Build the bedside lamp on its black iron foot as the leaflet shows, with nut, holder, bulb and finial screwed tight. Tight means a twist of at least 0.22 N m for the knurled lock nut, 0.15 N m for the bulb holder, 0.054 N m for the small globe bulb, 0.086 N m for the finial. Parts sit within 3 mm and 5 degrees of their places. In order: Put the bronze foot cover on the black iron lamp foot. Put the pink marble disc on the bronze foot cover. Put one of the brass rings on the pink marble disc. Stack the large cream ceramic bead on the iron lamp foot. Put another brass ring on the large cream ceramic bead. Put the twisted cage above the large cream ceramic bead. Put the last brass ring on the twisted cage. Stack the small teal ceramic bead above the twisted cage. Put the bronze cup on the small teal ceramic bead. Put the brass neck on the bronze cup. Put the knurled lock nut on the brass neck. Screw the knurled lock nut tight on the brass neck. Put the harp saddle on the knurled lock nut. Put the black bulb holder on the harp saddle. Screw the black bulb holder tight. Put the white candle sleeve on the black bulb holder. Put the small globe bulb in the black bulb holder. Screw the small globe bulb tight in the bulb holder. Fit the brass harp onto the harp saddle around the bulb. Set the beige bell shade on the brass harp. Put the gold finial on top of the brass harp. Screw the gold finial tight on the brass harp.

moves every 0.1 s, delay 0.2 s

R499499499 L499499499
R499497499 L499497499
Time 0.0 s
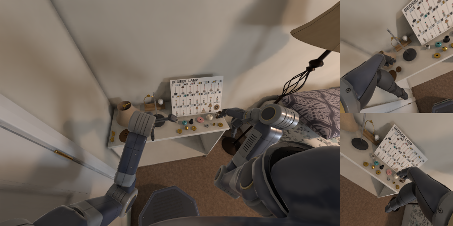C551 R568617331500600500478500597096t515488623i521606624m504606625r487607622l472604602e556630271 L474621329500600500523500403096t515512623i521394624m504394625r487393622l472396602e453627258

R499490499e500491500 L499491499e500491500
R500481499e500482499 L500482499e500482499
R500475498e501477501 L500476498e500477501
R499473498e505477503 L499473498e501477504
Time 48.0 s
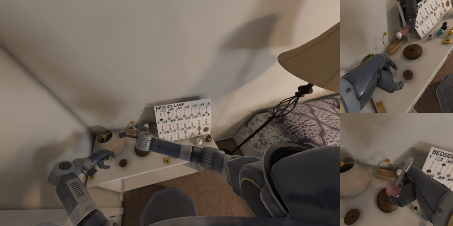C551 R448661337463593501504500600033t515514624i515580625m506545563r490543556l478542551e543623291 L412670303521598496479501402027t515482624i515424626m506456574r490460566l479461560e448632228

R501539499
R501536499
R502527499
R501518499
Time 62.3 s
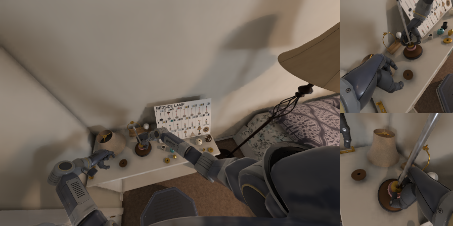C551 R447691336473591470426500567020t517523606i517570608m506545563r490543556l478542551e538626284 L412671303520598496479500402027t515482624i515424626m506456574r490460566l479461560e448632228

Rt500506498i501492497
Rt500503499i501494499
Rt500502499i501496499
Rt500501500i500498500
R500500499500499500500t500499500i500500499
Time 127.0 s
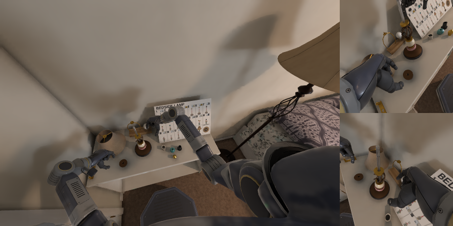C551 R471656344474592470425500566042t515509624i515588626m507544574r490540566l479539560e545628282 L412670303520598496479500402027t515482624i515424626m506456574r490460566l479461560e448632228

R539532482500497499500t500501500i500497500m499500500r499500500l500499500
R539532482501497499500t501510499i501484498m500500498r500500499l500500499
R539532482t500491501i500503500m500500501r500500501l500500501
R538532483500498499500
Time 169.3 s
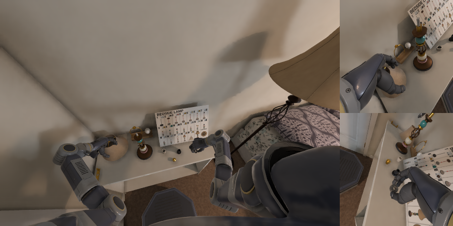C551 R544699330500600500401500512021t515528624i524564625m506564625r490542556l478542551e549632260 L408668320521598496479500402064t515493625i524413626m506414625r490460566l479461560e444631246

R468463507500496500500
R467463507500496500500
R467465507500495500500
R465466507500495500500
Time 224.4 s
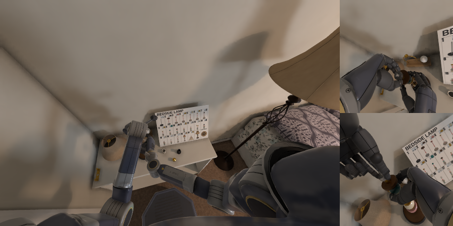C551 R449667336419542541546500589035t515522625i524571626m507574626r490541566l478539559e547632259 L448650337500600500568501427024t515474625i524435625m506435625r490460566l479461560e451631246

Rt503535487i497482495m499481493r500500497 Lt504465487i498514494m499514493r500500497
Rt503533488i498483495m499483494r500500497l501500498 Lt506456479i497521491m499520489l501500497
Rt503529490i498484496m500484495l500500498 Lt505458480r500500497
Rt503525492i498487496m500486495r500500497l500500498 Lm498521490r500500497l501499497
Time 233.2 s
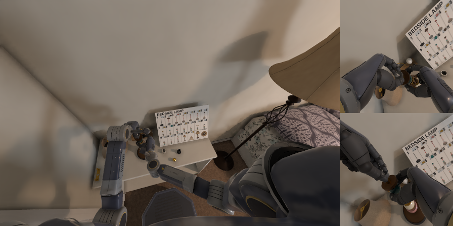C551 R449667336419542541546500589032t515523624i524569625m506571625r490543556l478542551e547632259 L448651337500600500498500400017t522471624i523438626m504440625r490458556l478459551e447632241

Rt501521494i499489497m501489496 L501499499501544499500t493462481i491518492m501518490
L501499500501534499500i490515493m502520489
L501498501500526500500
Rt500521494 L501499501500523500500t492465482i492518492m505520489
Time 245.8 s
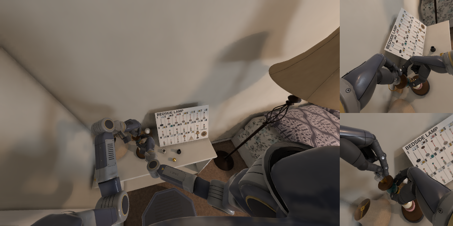C551 R449668335419542541545500589029t514525624i524570626m506568625r490541566l479540559e547632259 L448651337501600500439501421000t515445619i523452624m505444624r490460563l479460556e447630250

Lr500500497l500500498
Ri500495499 Ll500499498
Rt503500499i500504499m500508500 L499496498t505479486i494517491m501516491l500500499
Rt503490500i500513499m500515500 L499490498t503498497i499502498m501505496r500500502l500500502
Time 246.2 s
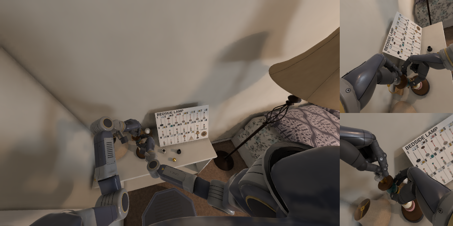C551 R449668335419542541545500589028t514525624i524570626m506568625r490541566l479540559e547632259 L448651337501600501433501426000t514444619i523452625m504444624r491460559l479460553e446630252

Rt503487499i500516499 L499485498500498501500t501524505i501484501m502490500r500501504l500501506
Rt502487500i500511500 L498485498500494501500t501532506i502475502m503483502r499500507
Rt499492500i499503500 L500488499500490500500t501533506i501477501m502484502r499499505
Rt498496501 L500494499500487500500t500527504i499485500r500499504l500500502
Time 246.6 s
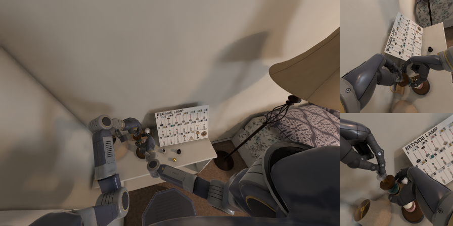C551 R449667336419542541546500589052t517516624i524583625m506582625r490541566l479540559e547632259 L448646336500600500434500425000t514449618i523449624m505441623r491461561l479461556e447629253

Rt498499500 L501496499500485500500t500510501
L501496499500484500500t500503500r500500501
L501497499500485500500
L500497499500486500500t500499500
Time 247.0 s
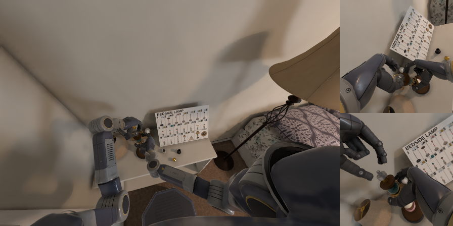C551 R449667336419542541546500589058t516510624i523584625m506583625r490541566l479540559e547632259 L448644337500600500451500413039t515481624i523427625m506427625r490460566l478461559e447630251

L500497499501488500500
hold
L501499499500498500500
hold
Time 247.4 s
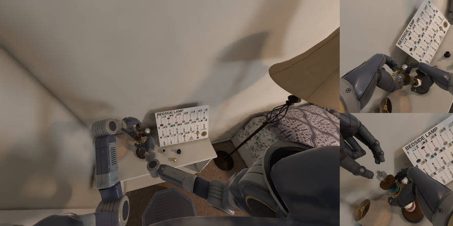C551 R449667336419542541546500589058t515510624i523584625m506583625r490541566l479540559e547632259 L448643337500600501469501405038t515480624i523427625m506427625r490460566l478461559e448631247

hold
hold
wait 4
R499499501 L497503501500498500500
R497499502 L495507503500496500500
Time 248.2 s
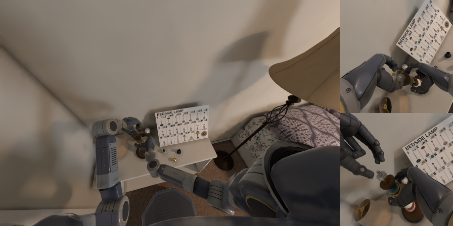C551 R449667336419542541546500589058t515510624i523584625m506583625r490541566l479540559e547632259 L448643337500600500470501405038t515480624i523427625m506427625r490460566l478461559e448631247

R496500502 L495511503
R496500502 L497513502500498500500
L499513500
L501512498
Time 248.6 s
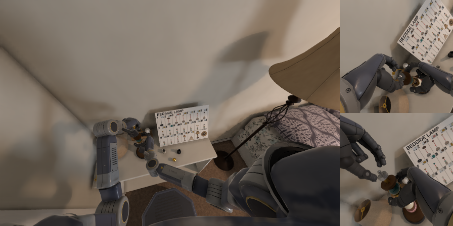C551 R447667337419542541546500589058t515510624i523584625m506583625r490541566l479540559e546632261 L446646338501600500473500404038t515480624i523427625m506427625r490460566l478461559e448631247

L501507498
L501502499
hold
hold
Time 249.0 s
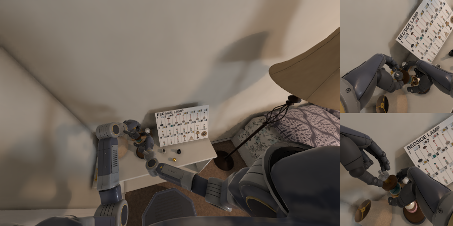C551 R447667337419542541546500589058t515510624i523584625m506583625r490541566l479540559e545632261 L446651338501600500474500403038t515480624i523427625m506427625r490460566l478461559e447631244

L500500499
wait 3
Rt500509500i500491500m500491500 Lt500495500i500504500m500505500
Rt500513500i500488500m500488500
Ri500488500m500488500 Lt500495500i500504500m500505500
Rt500509500i500495500m500495500 Lt500496500i500504500m500505500
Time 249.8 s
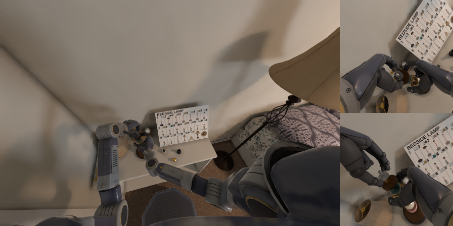C551 R447667337419542541546500589055t515512624i523582625m506582625r490541566l479540559e545632261 L446651338501600500474500403036t515479624i523428625m506428625r490460566l478461559e447631244

Rt500498500i500496500m500500499 Lt500496500i500504500m500505500
Rt500505499m500495499r500500499 Lt500501500i500504500m500505500
Rt502522494i499489498m500487496r500500497l500500498 L501499499i500504500m500505500
Rt503537486i498482494m499480492 Li500504500m500500499
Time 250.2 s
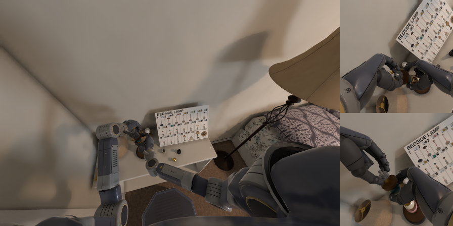C551 R447667337419542541546500589036t515521625i523572625m506573626r490541566l479540559e545632261 L446651338501600500474500403025t515474625i523433625m506435625r490460566l478461559e447631244

Rt504538485i498481494m499480492r500500497l500500497 Li500504500m500499500
Rt504536486i498481494r500500497 Lt500498500i501500500m500501500
Rt503533488i498483495m500481493l501501498 Lt501482496i499507498m499510497r500500499l501500499
Rt503530490i498485496m500483494r500500497l501501498 Lt503470489i498513495m499516493r500500497l501500497
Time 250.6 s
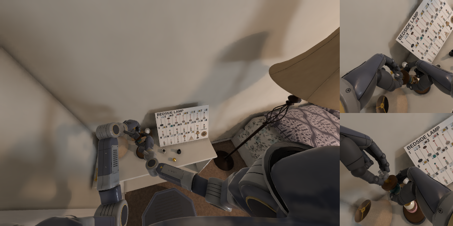C551 R447667337419542541546500589031t515523624i523569625m506571625r490541564l479540557e545632261 L446651338501600500474500403025t515476625i523437625m506436625r490460566l478461559e447631244

Rt502525492i498487497m500485495l501501498 Lt503473490
Rt502521494i498489497m500487496r500500497l500500498 Lt503470489i498514495m499516493r500500497
Rt501518496i499491498m500488497l500500498 Lt504468487i497515494m499517492r500500497l501500498
Rt501516496m500489497r500501497l500500498 Lt504466486i497516494m499518492l501499498
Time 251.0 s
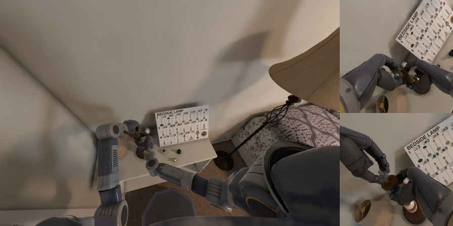C551 R447667337419542541545500589032t515524624i524570625m506571625r490541560l479541554e545632261 L446651338501600500474500403020t515472624i524438625m506437625r490460563l479461557e447631244

Rt501515497i499492498m499490497 Lt504465485i497517493m500518491r500500497l501499498
Rt501514497i499493498l500501499 Lt505462482i498519492m500520490r500500497l500500498
Rt501516496i499492498r499501499l500501499 Lt505460480i497520491m500521489l500500498
Rt501518496i499491498m500489497 Lr500499497l500500498
Rt502520495m500488496r500501499 Ll500499498
Rt502521495i498490498r500501499
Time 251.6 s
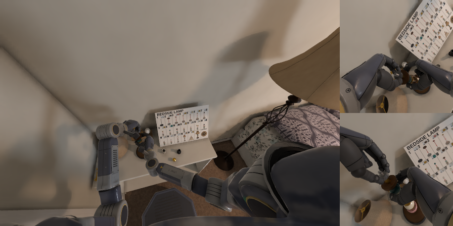C551 R447667337419542541546500589032t515523624i524569625m506571626r490542557l478541551e545632261 L446651338501600500474500403019t515472624i524438625m505438625r490460559l479460553e447631244

hold
Rt502520495 Lr500498499l500499499
L500499499500505500500
Rt502519495 L500499499500514500500
L500499499500521500500
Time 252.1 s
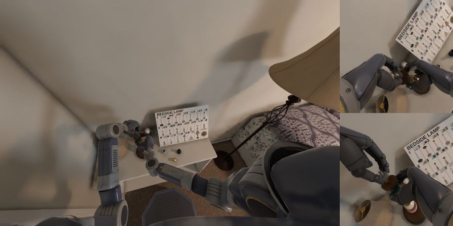C551 R447667337419542541545500589032t515523624i524570625m506571626r490543556l478542551e545632261 L446651338501600500473500404019t515472624i522438625m505438625r490458556l478459551e447631244

Rt501518496i499491498m500489497 L501499499500523500500
L501499499501518500500
Lt499461481i499522491m500519490r499499500
Rt501517496 L502499498500502500500
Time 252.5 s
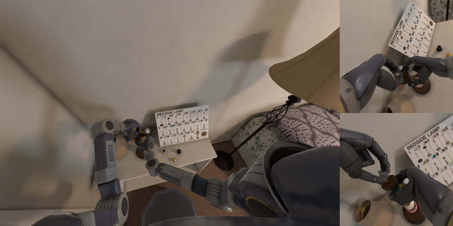C551 R447667337419542541546500589032t515523624i524569625m506571626r490543556l478542551e545632261 L446651338501600500446501416018t520471624i521437625m505440625r490458556l478458551e447630249

Lt496461481m501517491
hold
Rt501516496i499492498 L501499499500503500500t496461481i496519492m501518490
L502499498500508500500
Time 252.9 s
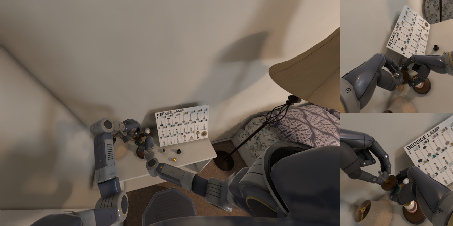C551 R447667337419542541546500589032t515523624i524569625m506571626r490543556l478542551e545632261 L446651338500600501443501418017t520471624i525438625m505440625r490457556l478458551e446630250

L502499499500508500500
L500499501t497462481m506520489
L500499501500501500500
hold
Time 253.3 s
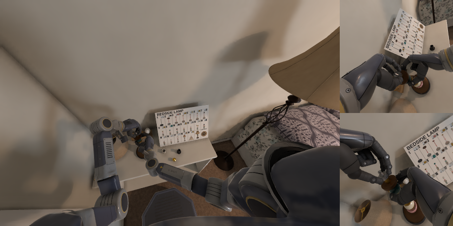C551 R447667337419542541546500589032t515523624i524570625m506571626r490543556l478542551e545632262 L446651338501600500436501423015t518470623i525440624m499440624r490457556l478458551e446630252

Lt495462481
L500499501500503500500
L500499501500507500500
L500499501501508500500
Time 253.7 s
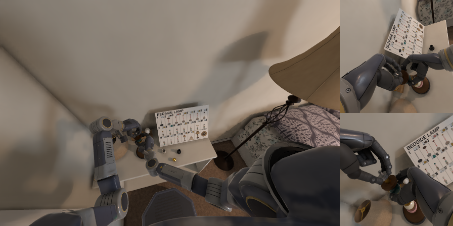C551 R447667337419542541546500589032t515523624i524570625m506571626r490543556l478542551e545632261 L446651338501600500435500424015t518470623i526440624m501440625r490457556l478458551e446630252

Lt493462481m503521488
hold
hold
Lm498520490
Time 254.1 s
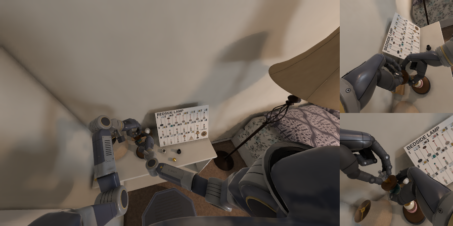C551 R447667337419542541546500589032t516523624i524569625m506571626r490543556l478542551e545632261 L446651338501600501429501429017t518470624i526440624m505438625r490457556l478458551e446629254

L499499500500502501500i495515493m496520490
L499499501500506501500
L499499502500508500500i497512495m501525487
hold
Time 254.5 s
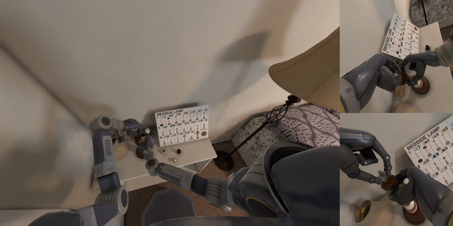C551 R447667338419542541546500589032t516523624i524570625m506571626r490543556l478542551e545632262 L446651337500600500428500431016t513471623i524443623m505436626r490457556l478458551e445629255

L499499501501502500500
L500499501
hold
Lt499473490i498507497m502518491
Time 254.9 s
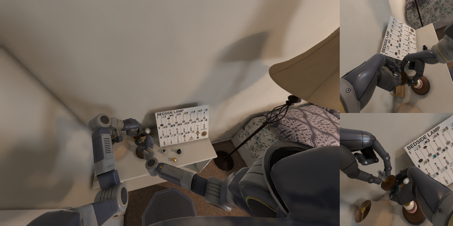C551 R447667338419542541546500589032t516523624i524570625m506570626r490543556l478542551e545632262 L446651337501600500423501436016t513471623i524444623m503436626r490457556l478458551e445628256

Lt499493498i499502499m501504498
Lt500501500i500499500m499499500
Lt499502499i500498500m499497500
L500500502500494501500t499502499i500496500m499496500
L500500502500478501500t498503499i500494500m500494500r500501501l500500501
L500500500500463500500t500504500i500489501m501494500r500502503l500501504
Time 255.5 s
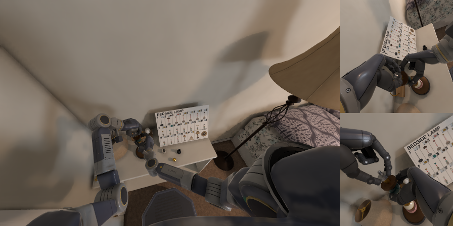C551 R447667337419542541546500589032t516523624i524569625m506570626r490543556l478542551e545632262 L446651338501600500423501436022t514475624i524442623m503435625r490457556l478458551e445628256

L501499498500457500500i500490502m502496500r500503505l501503504
L501498498501462500500t502501501m502498500r500502506l500501504
L501499499501479500500t501499501r500500504
L501500500500493500500i499499500m501500500r500500504l500500502
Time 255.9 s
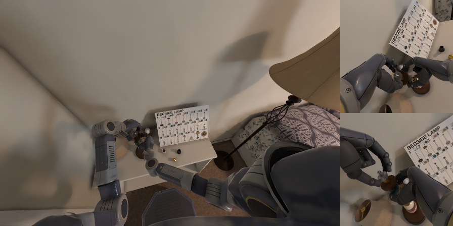C551 R447667337419542541546500589032t516522624i524569625m506570626r490543556l478542551e545632261 L446651338500600500461500408035t514479624i524432624m504429625r490459559l478460554e447631246

Rt499516496m500490496 Lr500500502
L501499499500501501500r500500502l501500502
Lr500500502
Rt499518496 Ll501500502
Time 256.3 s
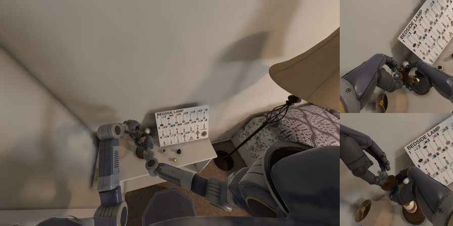C551 R447667337419542541546500589032t516522624i524569625m506570626r490543556l478542551e545632261 L446651338501600500480500402035t514479624i524429625m506428625r490460564l478461557e447631243

hold
hold
R500499499 L499500499t500494500i500504500m500505500l500500501
R498499499 L497500498
Li500504500m500505500
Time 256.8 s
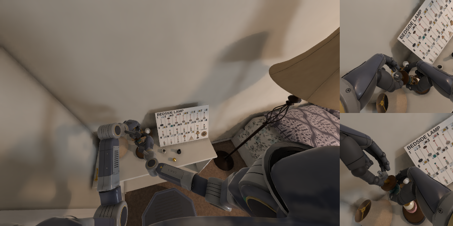C551 R447667337419542541546500589032t516522624i524569625m506570625r490543556l478542551e545632261 L446651338500600500479500402035t515479624i523429625m506428625r490460566l479461559e447631243

L499499499t500495500i500504500m500505500
Lt501500500i500504500m500505500
Li500504500m500505500
Lt500500499i500504500m500501499
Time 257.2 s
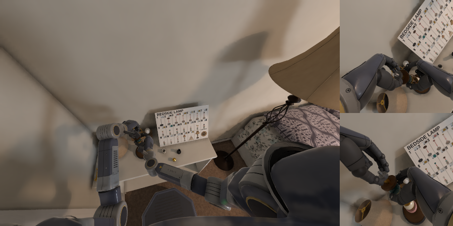C551 R446667337419542541546500589032t516522624i524569625m506570625r490543556l478542551e544632262 L445651338500600500479500402024t515473625i523434625m506435626r490460566l479461560e447631243

L500500499500499500500t500490498i500503499m500504498
Lt502473492i499510497m500511495r500500497l500500498
L500499498500500500500t504460483i497516494m499518492
L500499499t503468487i498514495m499515493r500500497l501500497
Li498515495m499516493r500500497
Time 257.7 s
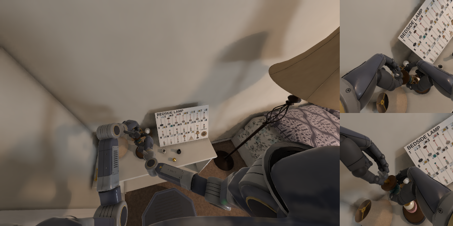C551 R446667337419542541546500589032t515522624i524569625m506570625r490543556l478542551e544632262 L445651338500600500480500402021t515473624i524437625m506437625r490460566l478461559e447631243

Lt504467486i498516494m500517492r500500497l501499498
Lt504465485i497517494m500518492r500500497l501499498
Lt504462483i497518493m500519491r500500497l500500498
Lt505460481i497519492m499520490l500500498
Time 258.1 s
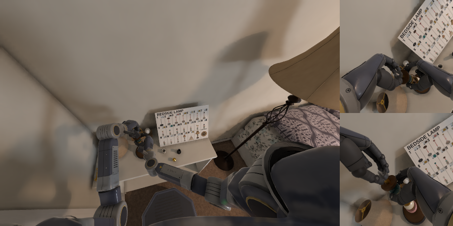C551 R446667337419542541546500589032t515523624i524569625m506570625r490543556l478542551e544632262 L445651338500600500479500402019t515471624i524437625m506437625r490460562l479460556e447631243

L501499499500501500500r500499497l500500498
L501499499500505500500t505457478i496520491m497521489l500499498
L501499499500509500500r500499498l500499498
L501499499501507500500r500499498
L501499500i496522491m504516492l500499499
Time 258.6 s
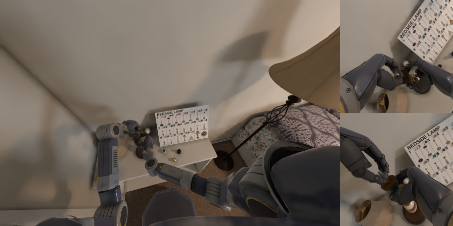C551 R446667337419542541546500589032t515523624i524569625m506570625r490543556l478542551e545632262 L445651338500600500476500403019t516471624i525437625m506438625r490459558l479460553e447631244

hold
Lt502458479r499498499
hold
L505499499499504499500
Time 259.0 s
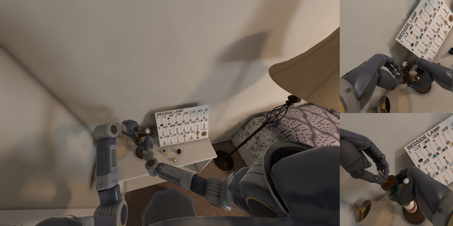C551 R447667337419542541546500589032t515523624i524569625m506570625r490543556l478542551e545632262 L444651338500600501471501404017t518470624i525436625m504441624r490458556l478458551e447631244

L505499499499509499500
L505499499500508499500
L505499498500505499500t497458479i494524490m499516492
R498499498
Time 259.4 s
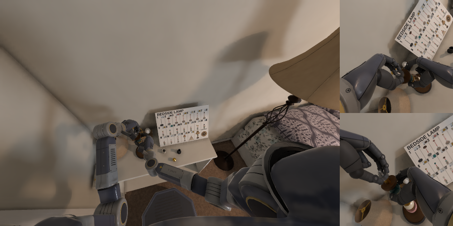C551 R447667337419542542546500589032t515523624i524569625m506570625r490543556l478542551e545632262 L444651338499600501466500406017t521471624i526436625m506441624r489457556l478458551e447631246

hold
Rt500518495i498491498m500489496 Lt496459479
L504499498499504499500
L504500498499509499500
